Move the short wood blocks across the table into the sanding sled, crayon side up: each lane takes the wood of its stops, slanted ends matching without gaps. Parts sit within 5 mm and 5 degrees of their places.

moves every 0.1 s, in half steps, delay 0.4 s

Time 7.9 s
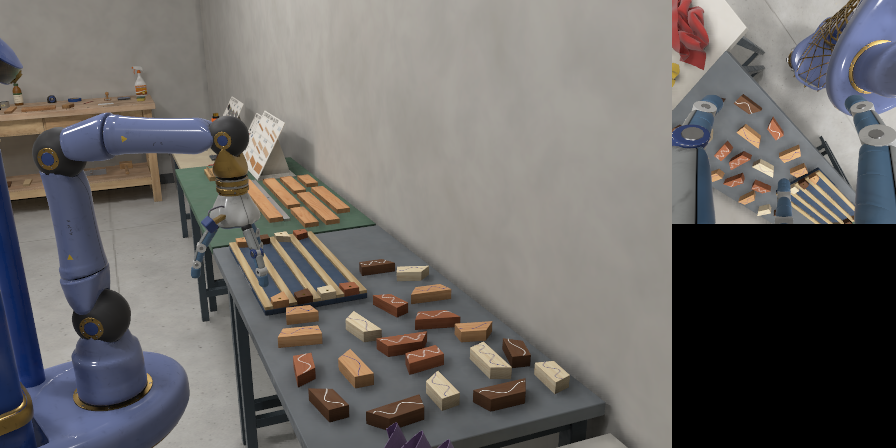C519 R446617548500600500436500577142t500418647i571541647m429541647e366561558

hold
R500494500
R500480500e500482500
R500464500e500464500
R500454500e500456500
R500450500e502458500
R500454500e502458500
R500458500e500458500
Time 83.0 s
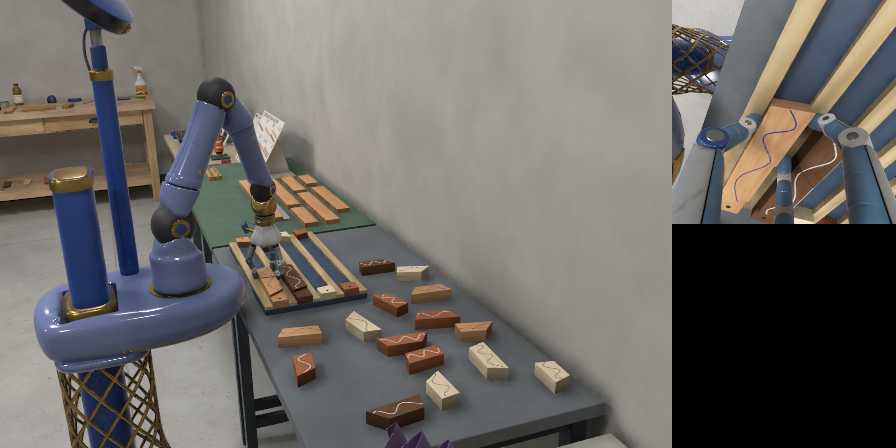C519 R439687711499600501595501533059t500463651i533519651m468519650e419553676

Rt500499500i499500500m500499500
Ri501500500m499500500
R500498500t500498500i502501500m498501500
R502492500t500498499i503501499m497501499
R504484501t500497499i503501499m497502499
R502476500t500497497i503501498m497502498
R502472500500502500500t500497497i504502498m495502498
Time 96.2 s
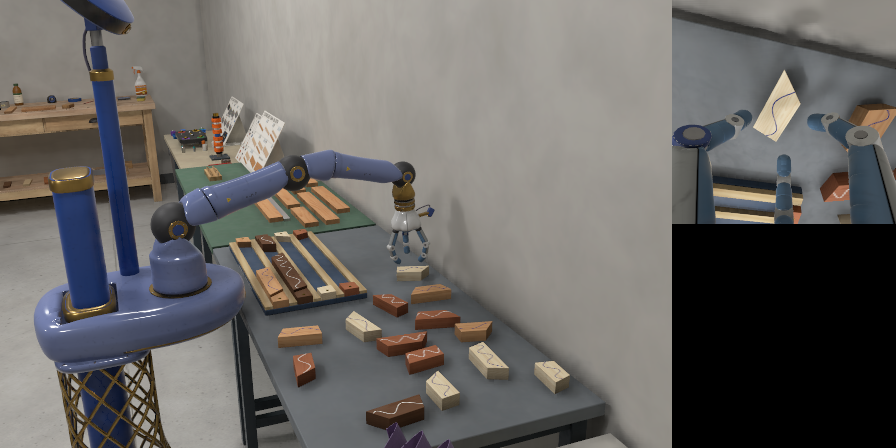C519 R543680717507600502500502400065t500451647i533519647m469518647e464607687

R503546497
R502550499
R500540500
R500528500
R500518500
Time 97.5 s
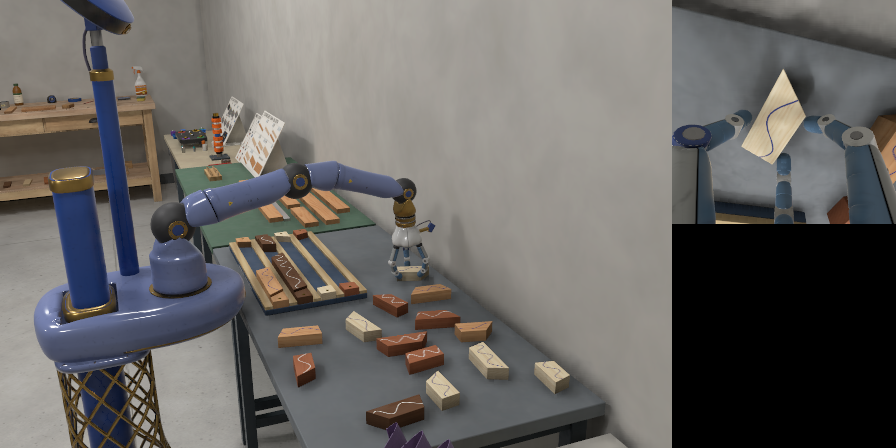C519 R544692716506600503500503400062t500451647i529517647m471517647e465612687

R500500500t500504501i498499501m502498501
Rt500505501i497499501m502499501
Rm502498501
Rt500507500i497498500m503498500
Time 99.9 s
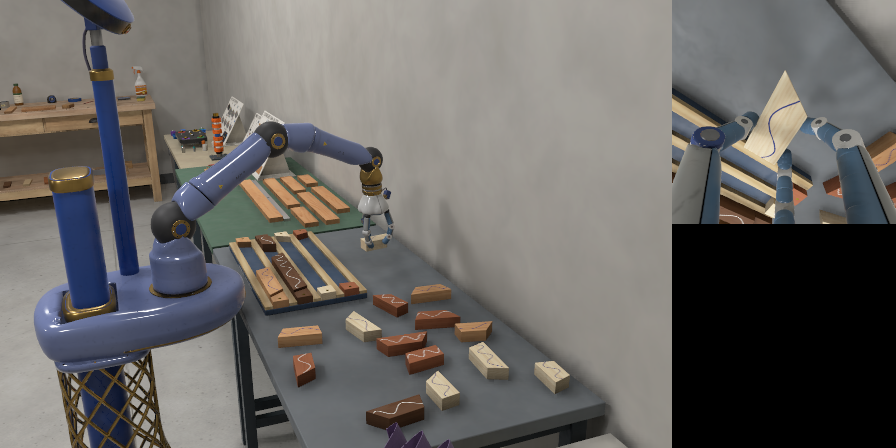C519 R517673736504600504553501415050t500459651i524515650m475515650e449583693

R393508577501438502500
R391510576501436502500
R393510575501436502500
R395508575501438502500
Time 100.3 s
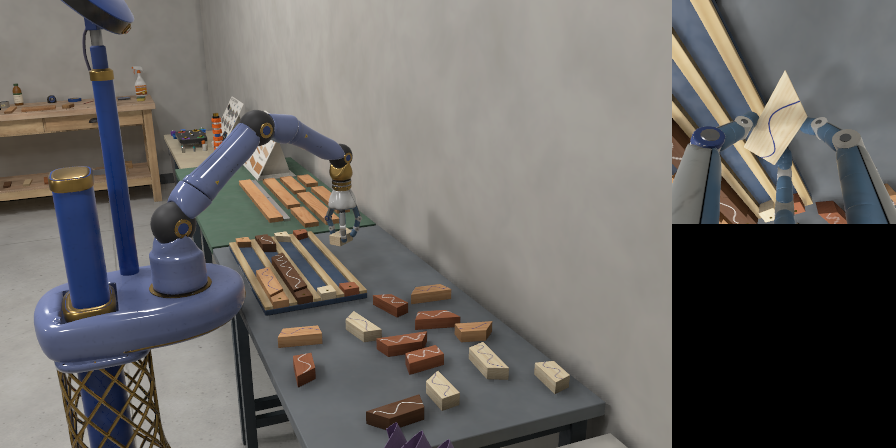C519 R493673753501600504586501450050t500459651i524515650m475515650e440577698

R408506566501446502500
R423502555503456503500
R448500537501468502500
R468502523501480502500
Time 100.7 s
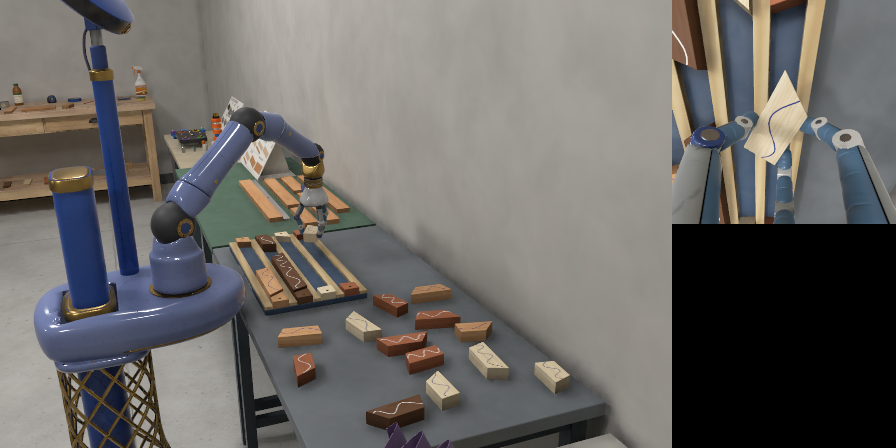C519 R473675767499600504599502489050t500459651i524515650m475515650e433577704

R485510511
R495520503
R500526500
R500526500
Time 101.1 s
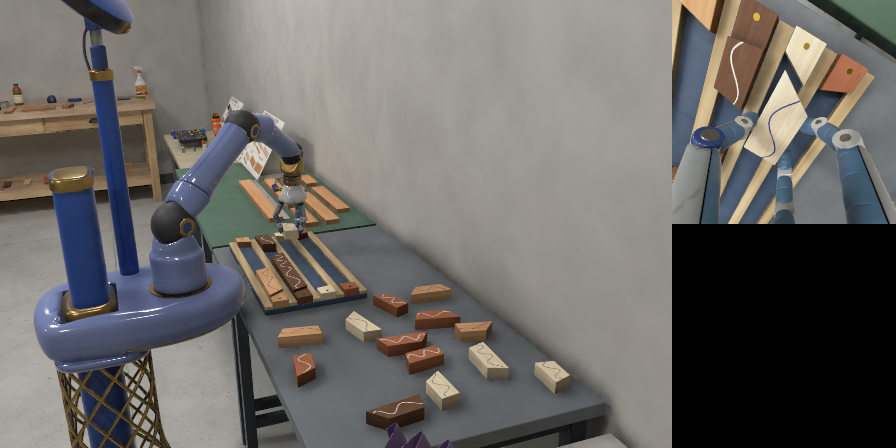C519 R453676781496600504596503529050t500459651i524515650m476515650e429579710

R500516498
R500504498
hold
hold
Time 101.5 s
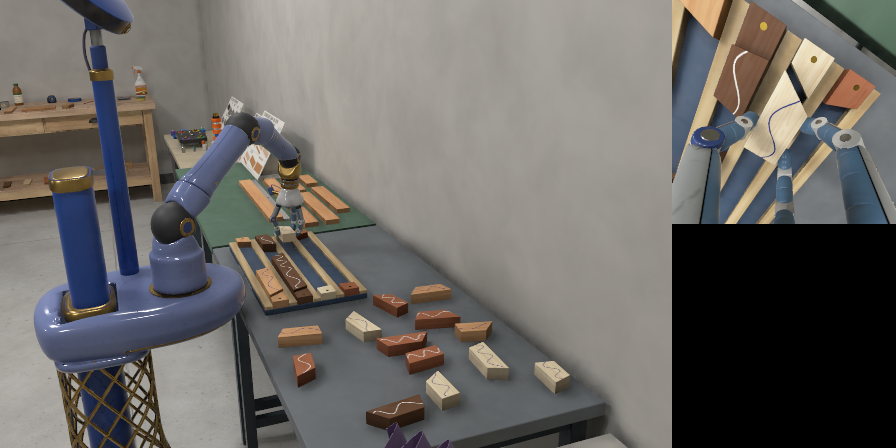C519 R451680783495600504595503532050t500459651i524515650m476515650e429581711

R500504510502500500500
R500512516503500503500
R499518512
R501518504
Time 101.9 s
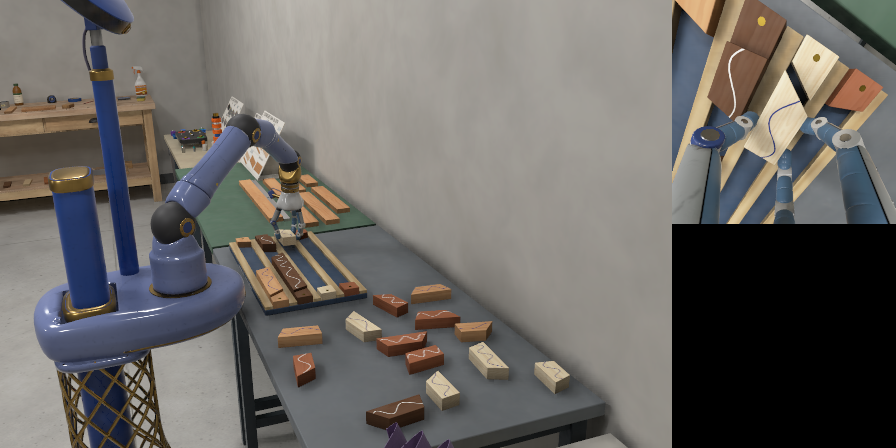C519 R451682783495600505595503532050t500459651i524515650m476515650e429582712

R499512504
R497510505
R499510504
R500506500
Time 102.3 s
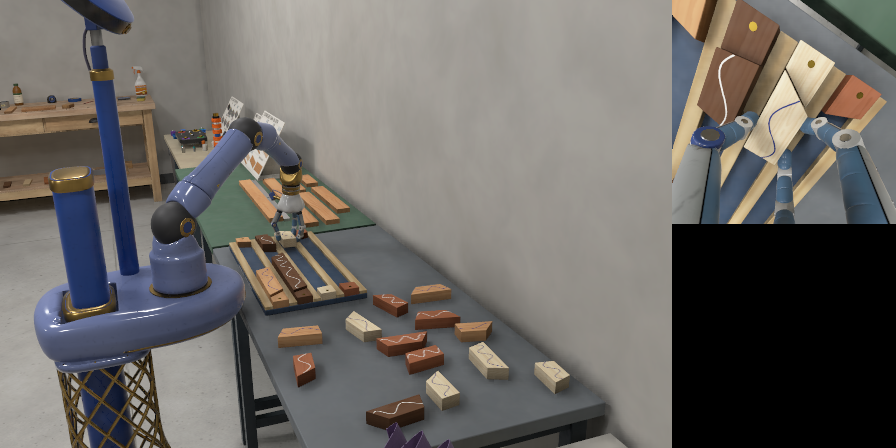C519 R451685785494600506595504532050t500459651i524515650m476515650e430585713

hold
hold
hold
R500500500t500503500i500498500m500499500
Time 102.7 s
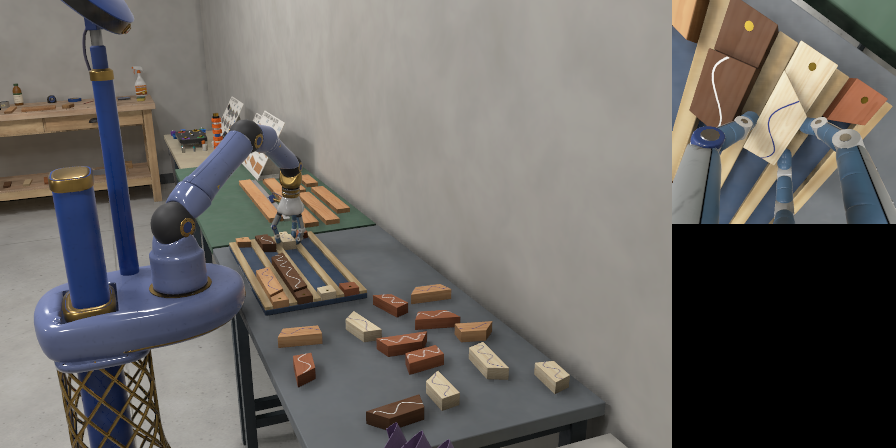C519 R450687786494600506595504532049t500458651i524515649m475515650e430587714

Rt500499500i499500500m500499500
Ri501500500m499500500
R500498500t500498500i502501500m498501500
R498492500i503501500m497501500
R498484500t500497499i503501499m497502499
R498476500t500498498i507504498m493504498
R500472498500498500500t500497497i510505498m491505498
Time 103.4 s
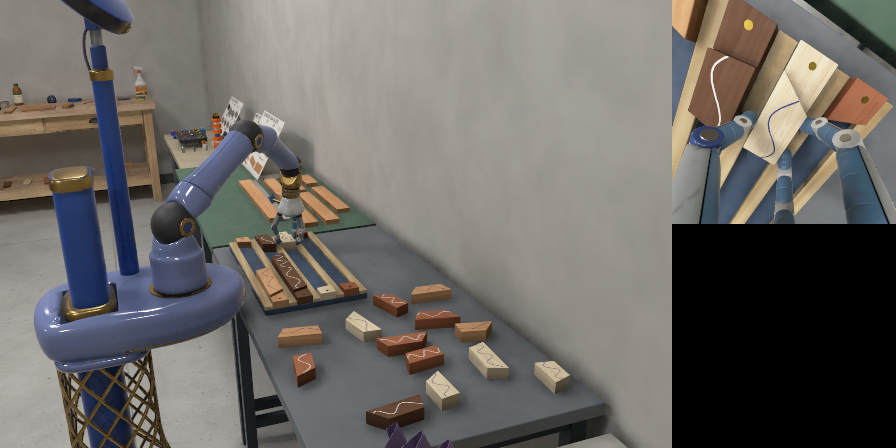C519 R451687786494600506595504532051t500457651i524515650m475515650e430587714

R505470487500496500500t500496497i512506498m489505498
R513470472500494500500t500499498i508504499m493503499
R523476448500488500500t500502499i504502499
R535484424499482498500t500504499m499500499
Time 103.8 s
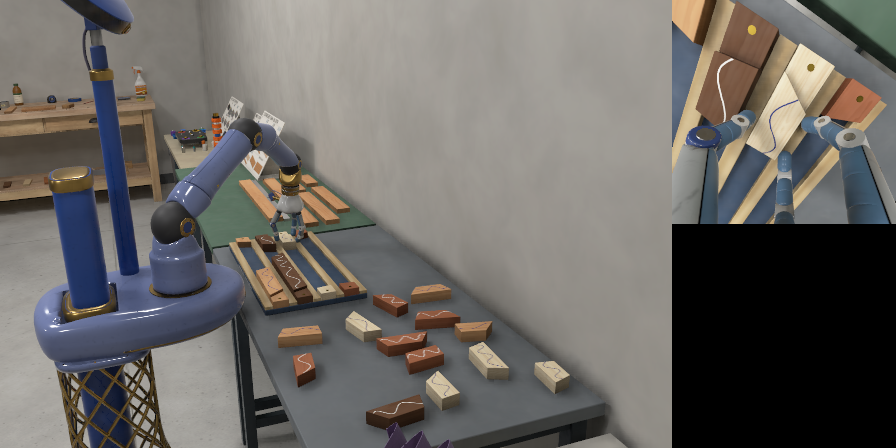C519 R450685786494600506595504532057t500455650i527516649m472517649e430585714

R546490402499476498500t500503500e526458434
R551494391500472498500
R552496387500472498500
R553496383499472498500i499499500
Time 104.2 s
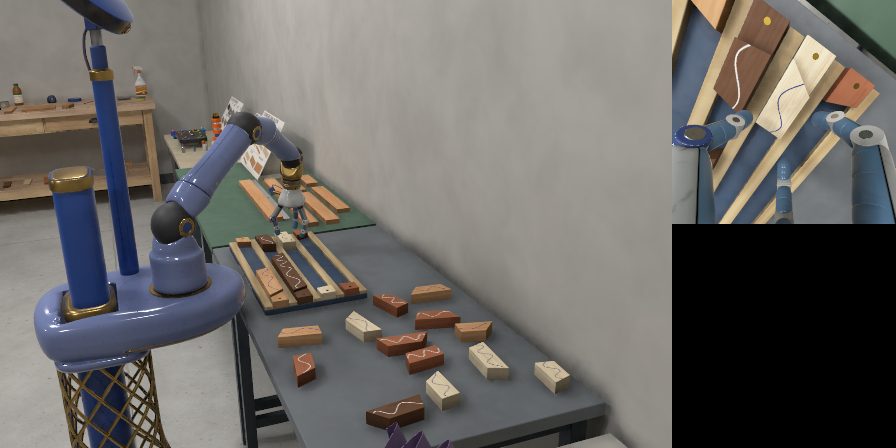C519 R453679780494600506593503537074t500453647i538522647m462522647e430579708

R553498385498472500500
R553500385498472500500
R552500387499472498500
R552500387499472498500
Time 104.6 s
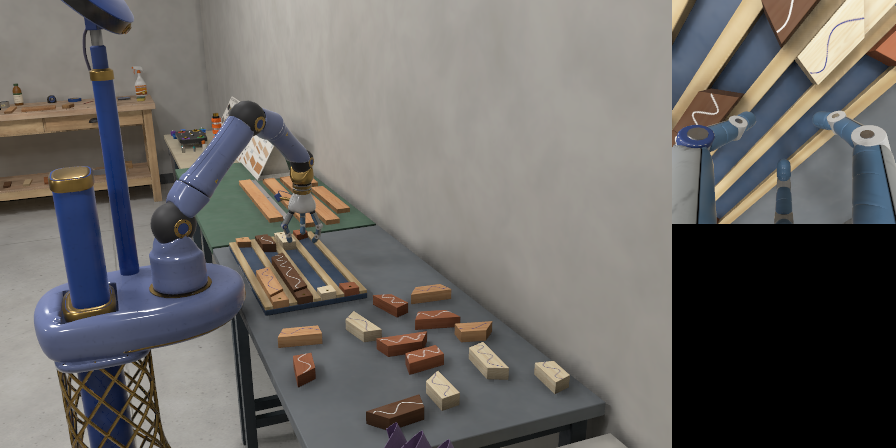C519 R463677757495600506584501554073t500456647i539523647m462522646e435570693

R552500387498472500500
R553500385498472500500
R553500383499472498500
R553502385499472498500
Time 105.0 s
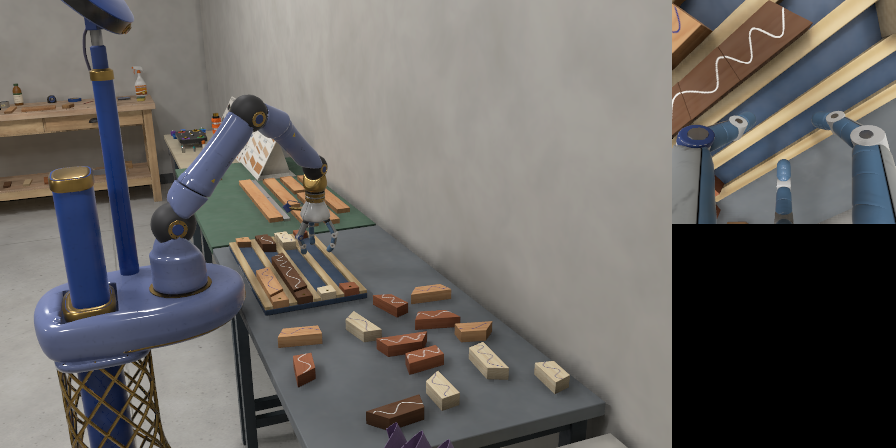C519 R475677733496600505570499571072t500456647i538522647m462522646e438565678

R553504385499472498500
R553504385499472498500
R552504387499472498500e515512438
R552506387499472498500e517516438
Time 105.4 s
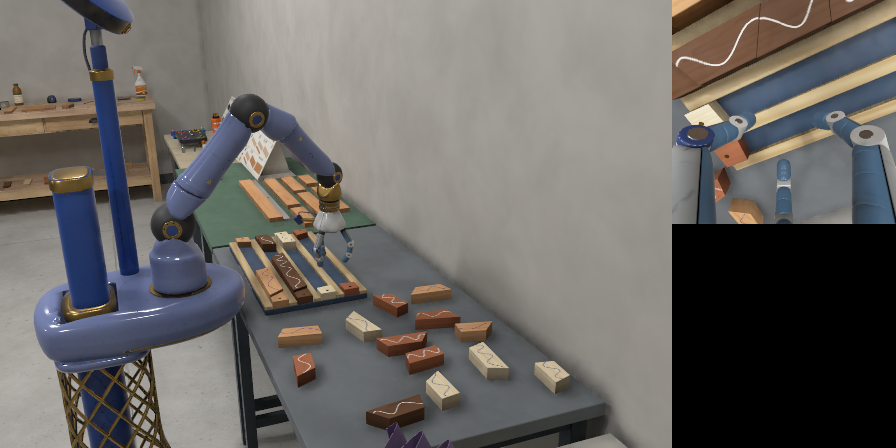C519 R486677708496600504554498584072t500456647i538522647m462522646e441563664

R553506385497472497500e515520440
R551506385497472497500
R550506387499474498500
R552506387498472500500
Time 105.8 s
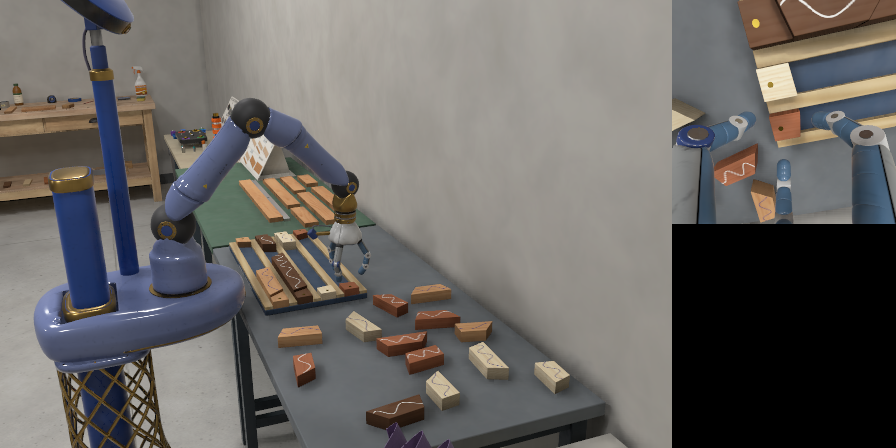C519 R497678684497600503535498594072t500456647i538522647m462522646e444564651

R553506385498472500500
R553504385499472498500
R553504385499472496500
R551504391499472498500
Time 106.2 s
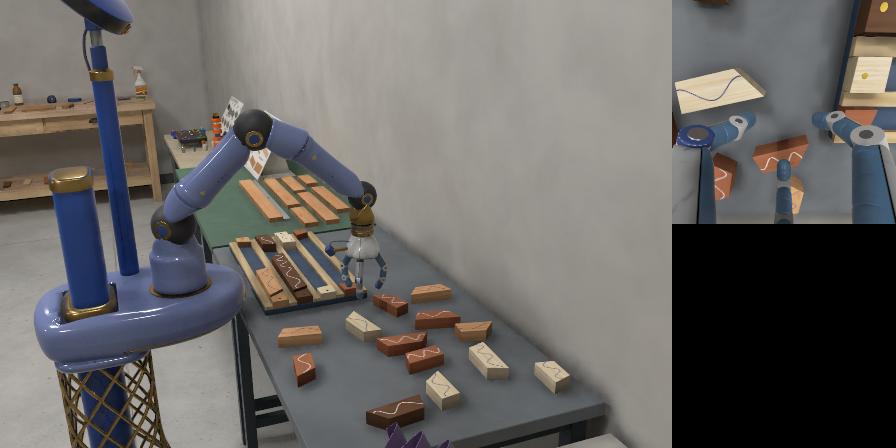C519 R509679659498600502515498599072t500456647i538522647m462522646e447569638

R544502404499476498500
R536502418497480497500
R526500443497486497500
R516500467498492500500
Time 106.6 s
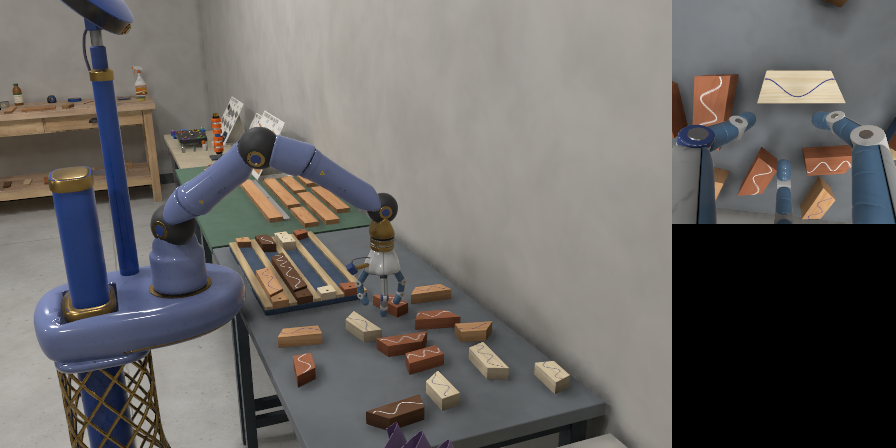C519 R519680637498600501496499600072t500456647i538522647m462522646e450578626

R508500485
hold
hold
hold
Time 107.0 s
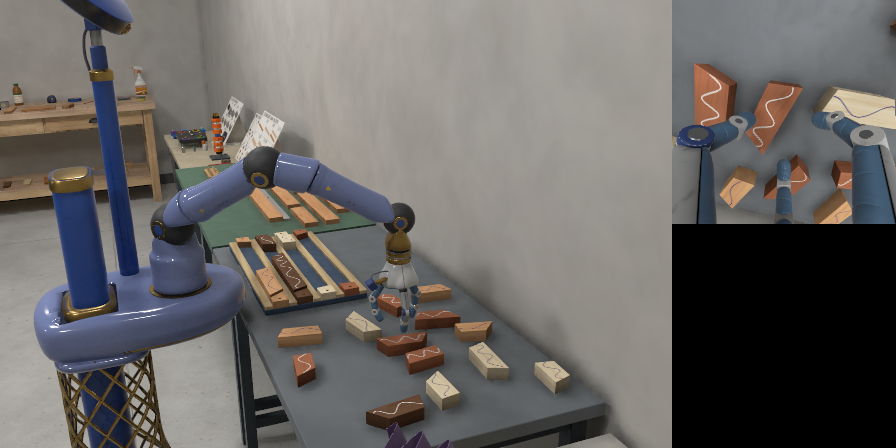C519 R528681618499600500479499598072t500456647i538522647m462522646e454587619

hold
hold
R503520503500498500500
R505542503
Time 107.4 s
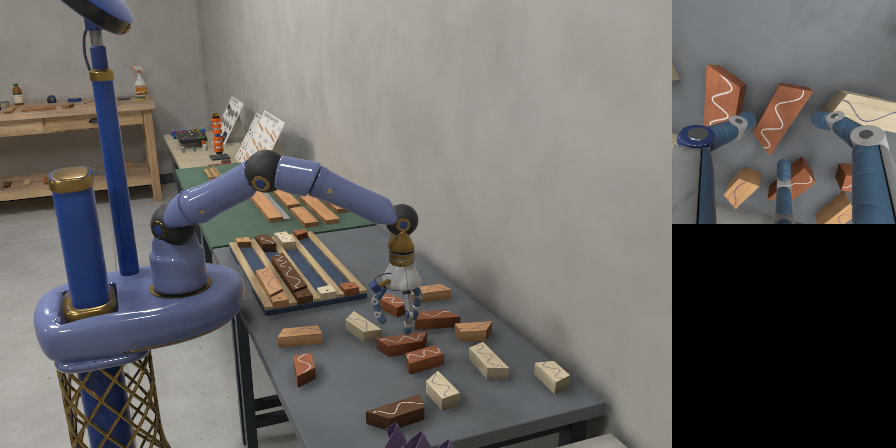C519 R529681615499600500477500597072t500456647i538522647m462522646e454588618

R505548503
R501540502
R500528502
R500518500
hold
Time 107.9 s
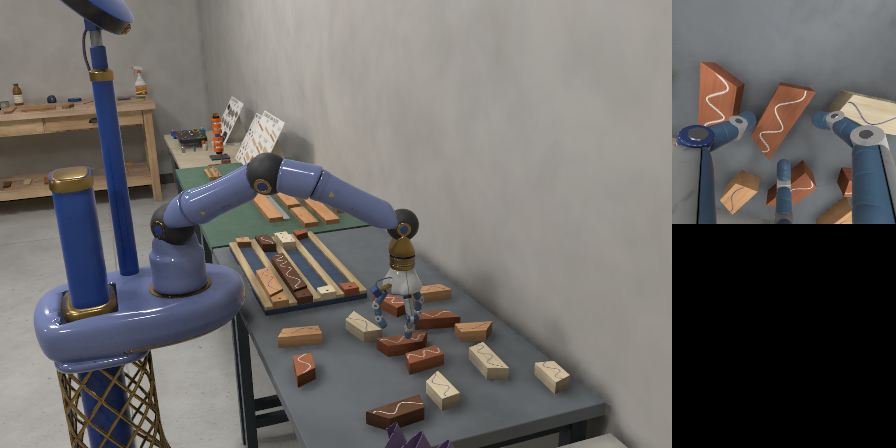C519 R530685615499600500476500597072t500456647i538522647m462522646e456590618

hold
hold
Rt500504501i498499501m502499501
Rt500503501
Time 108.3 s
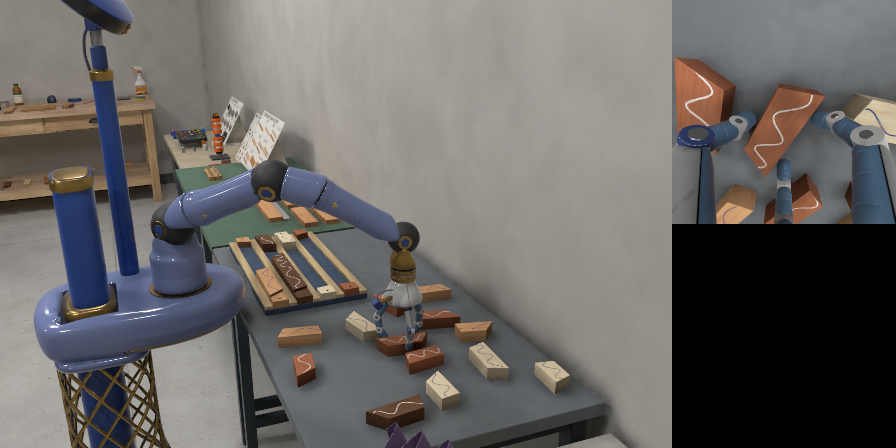C519 R530692615499600500476500597072t500456647i538522647m462522646e457594618

Rt500503501i498499501m502499501
Rt500503501i498499501m502499501
Rt500503501i498499501m503499501
Rt500503501i498499501
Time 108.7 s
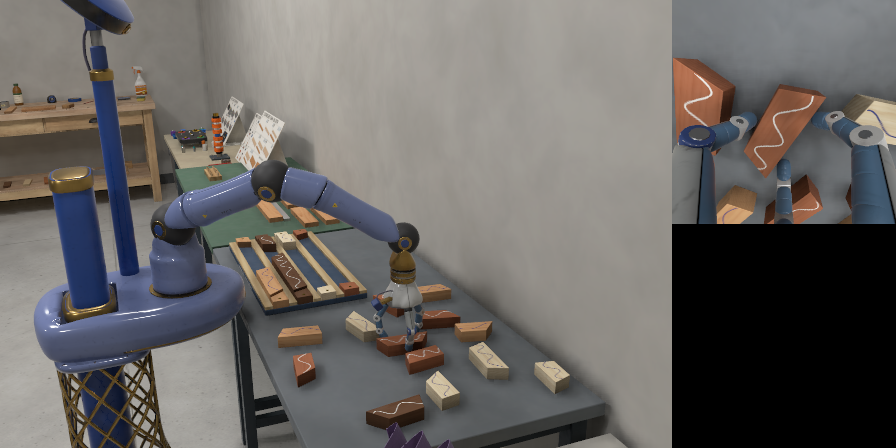C519 R530692615499600500476500597069t500458647i537521647m462521647e457594618

Rt500503501i498499501m502499501
Rt500504501i498499501m502499501
Rt500504501i498498501m502498501
Rt500505501i498498501m502498501
Rt500506500m502498501
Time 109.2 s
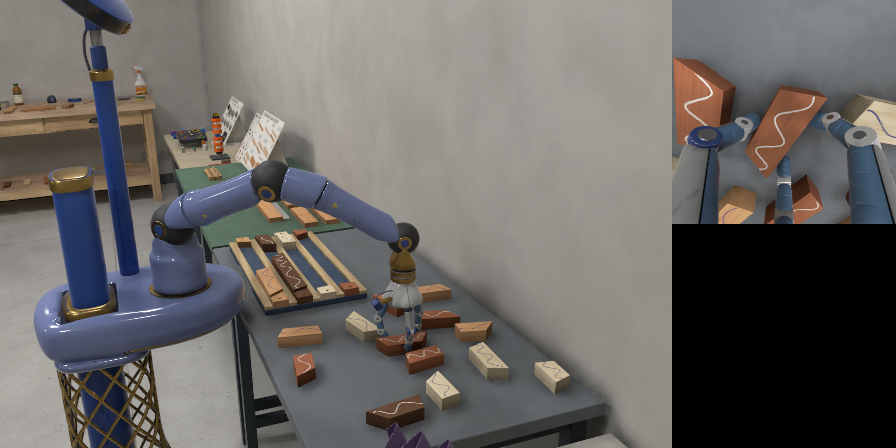C519 R530692615499600500476500597064t500461649i535520648m465520648e457594618

Ri497497501
R500500502i497497500m503497500
R500490502m503496500
R500476500i498497499m502496500
R500456500
R500440502
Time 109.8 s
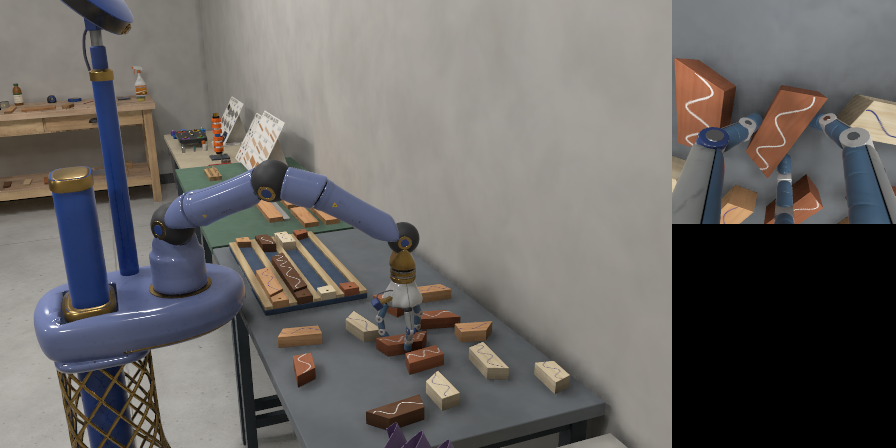C519 R530692615499600500476500597060t500463651i533520651m467520650e457594618

R495436513502502500500
R489440528502508500500
R480456557500514500500
R471470584500520500500
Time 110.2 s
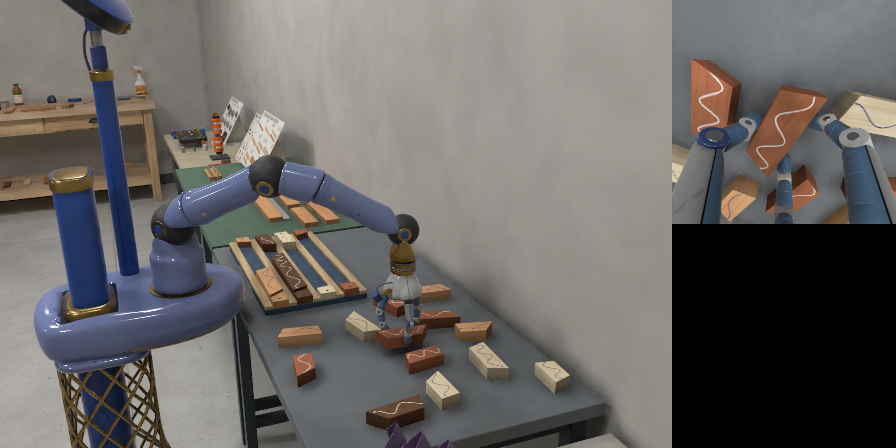C519 R530685615500600500476500597059t500463651i532520650m467519651e456591618

R462482604500526500500e480452540
R457488617500530500500e480454547
R454492623500530502500
R453496626501530502500
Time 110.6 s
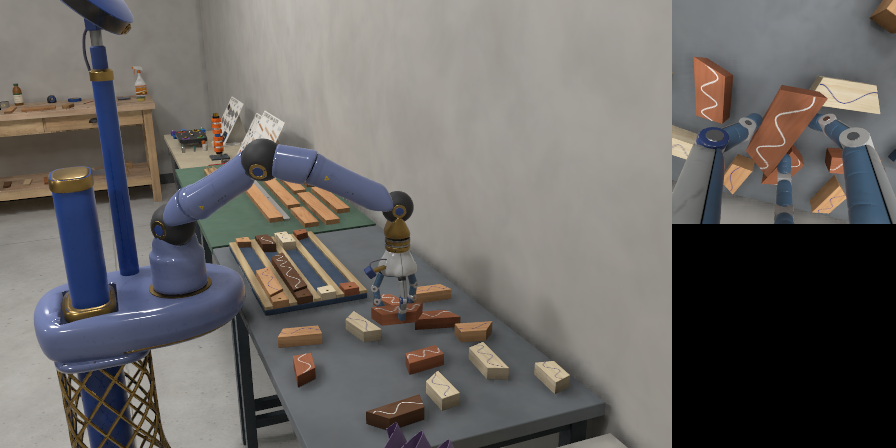C519 R527675624500600500484500599059t500463651i532520650m467519651e452582622

R456498623502530500500
R456498621502530500500
R455498625500530500500
R455500625500530502500
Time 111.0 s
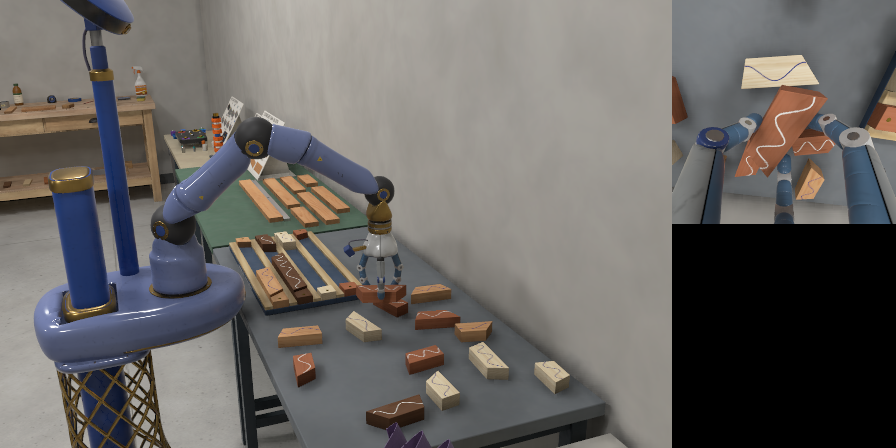C519 R517672650500600500505500600059t500463651i532520650m467519651e448572632

R453500625501530502500
R454500623502530500500
R454500623500530500500
R456502623500530500500
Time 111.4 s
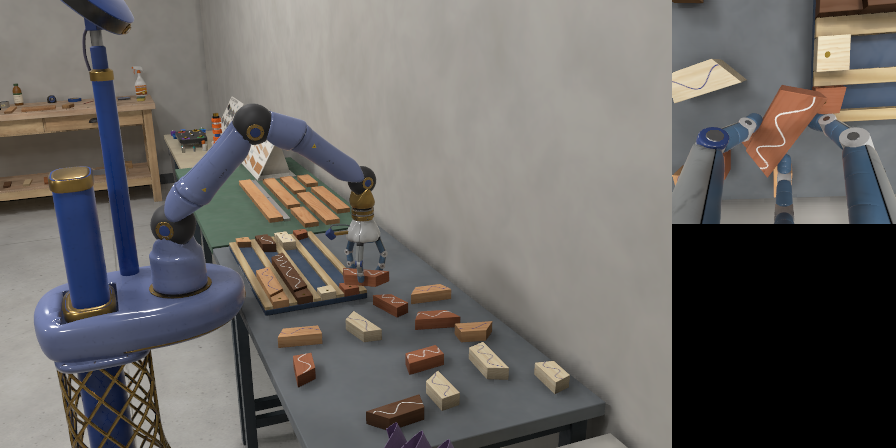C519 R508672676500600500528500596059t500463651i532520650m467519651e445566646

R455504625502530500500
R454504623502532500500
R453504625500532500500
R456506623500530498500
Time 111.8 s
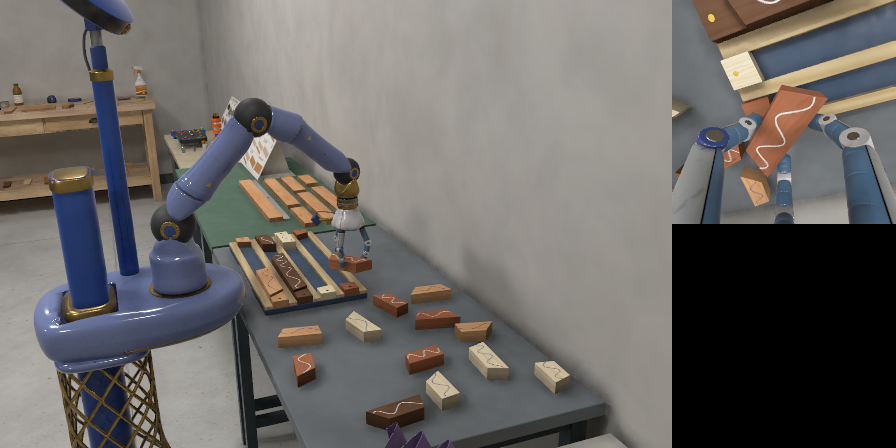C519 R498673702499600499548501587059t500463651i532520650m467519651e444565661

R454506623502530499500
R454504621502530500500e494530568
R454504621502530500500e493536572
R455506625500530498500e487542577
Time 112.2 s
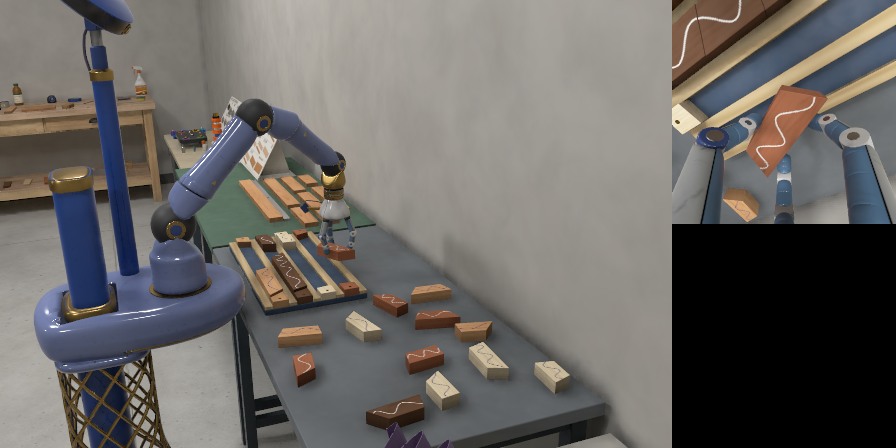C519 R488674729499600499568501574059t500463651i532520650m467519651e442567676

R455504625500530498500e481550580
R454504621502530499500
R460502606502526499500
R469500587502520499500
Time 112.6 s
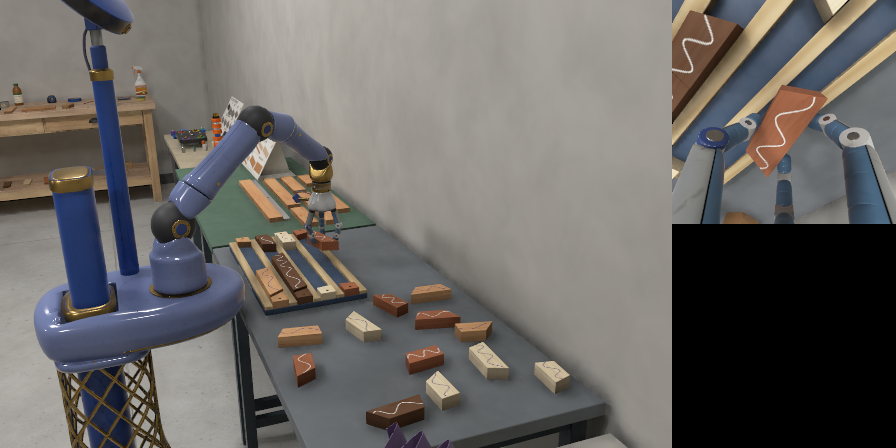C519 R478675756499600500583501556059t500463651i532520650m467519651e441574692

R480500559502514500500
R487502536502508500500
R494510517
R499520506500502498500
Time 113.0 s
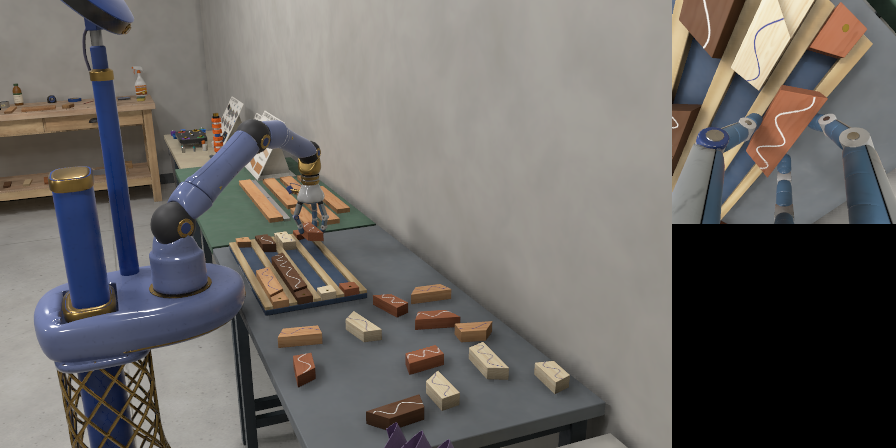C519 R469676780499600499592501538059t500463651i532520650m467519651e436586709

R500526498
R500524498502500500500
R500514498
hold
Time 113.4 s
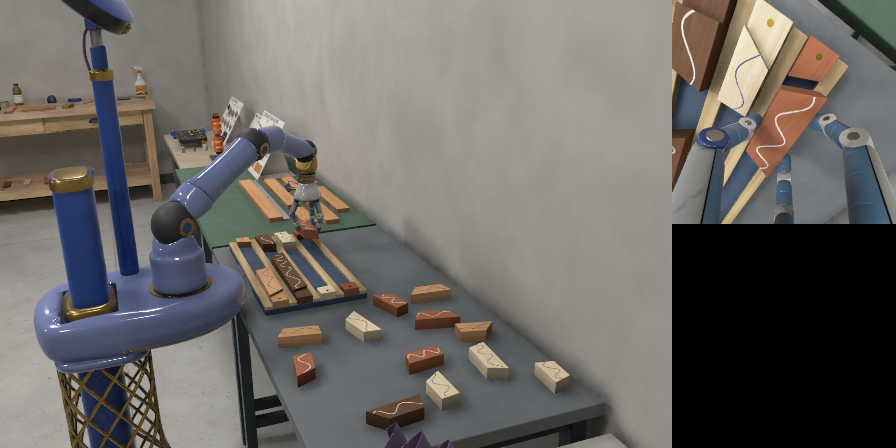C519 R466677787499600500594501533059t500463651i532520650m467519651e434593716

R500500500
hold
R500500500
R500506508
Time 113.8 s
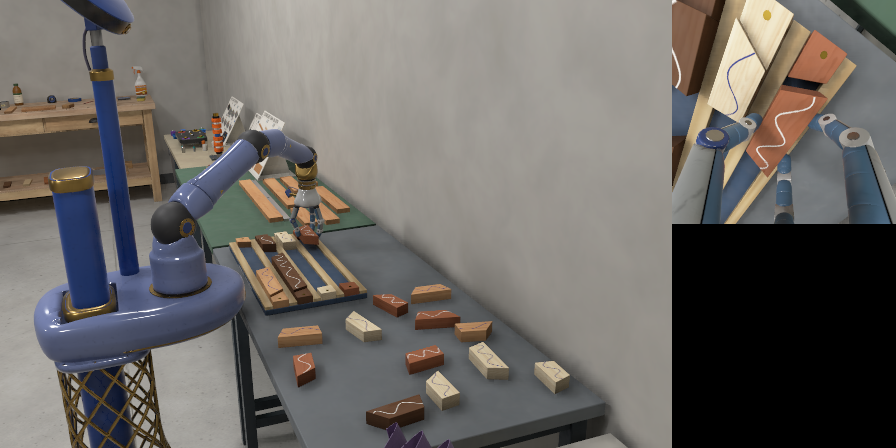C519 R466682787499600500595501533059t500463651i532520650m467519651e434594716

R498514516498498501500
R499518514
R499516506
R498512501
R497510503
R499508504
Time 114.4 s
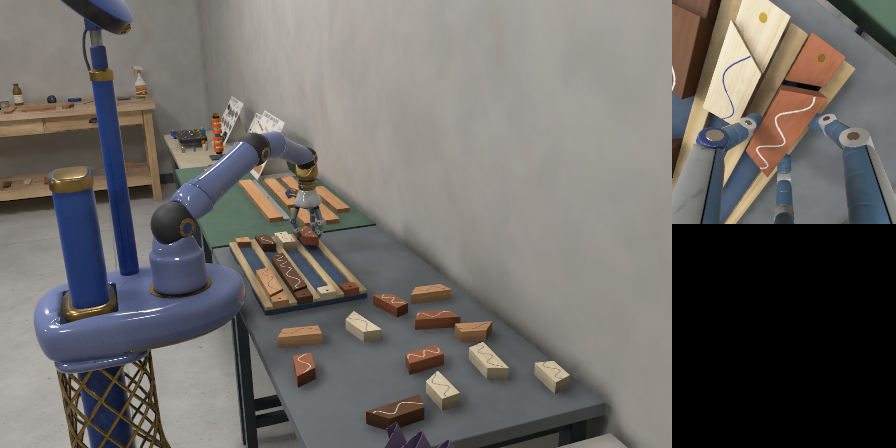C519 R466683789499600500594501533059t500463651i532520650m467519651e434598718

R500506500
R500502500
hold
hold
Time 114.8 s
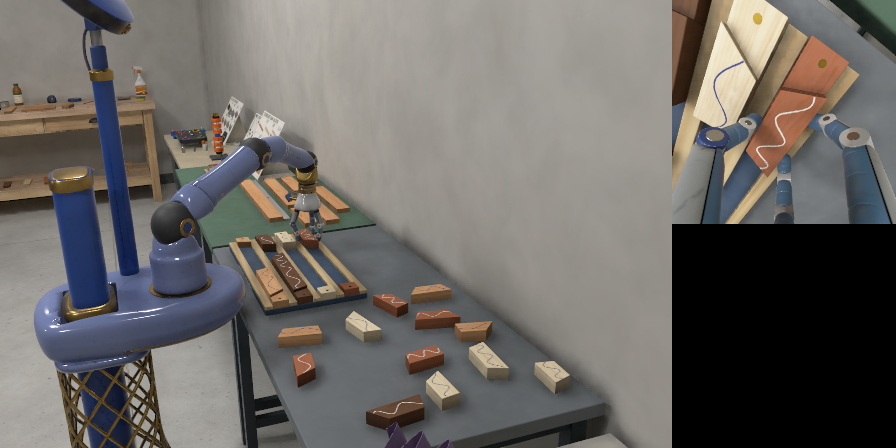C519 R466687790498600499594502533059t500463651i532520650m467519651e434601719

Rt500503500i499498500m501498500
Rt500501500i501500500m501500500
Rt500499500m499501500
R500498500t500498500i502501500m498501500
R502492500t500498499i503501499m497501499
R502484500t500497499i503502499m497501499
R502478500t500496497i504501498m497501498
R500472498t500496497i505502498m496502498
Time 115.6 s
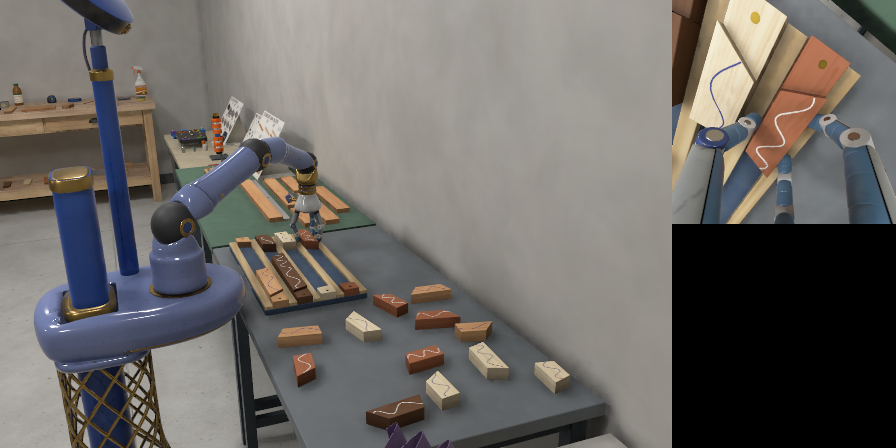C519 R466687790498600499594502534061t500462651i533521650m467520651e434601719

R503470486500498500500t500495497i506503498m495503497
R505470470500492500500t500497498i503501498m498501498
R510476443500486500500t500499499i500499499
R514484417500480500500t500501500
